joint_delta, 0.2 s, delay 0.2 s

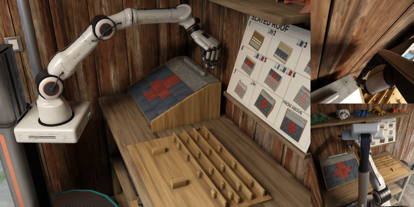R joints -28 45 50 -57 78 46, 807 276 295, 4 1 -100, 86 -51 3, 0, tips 22 57 176, 24 75 178, 9 64 89, -14 61 79, -31 59 72. Torso joints 575. Base. Camera 689 -1356 928, -9 88 -46, 100 8 -4

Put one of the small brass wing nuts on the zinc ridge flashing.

R474540482424534583500t506531486i505469484m500499500r500500500l501500500 B500500500
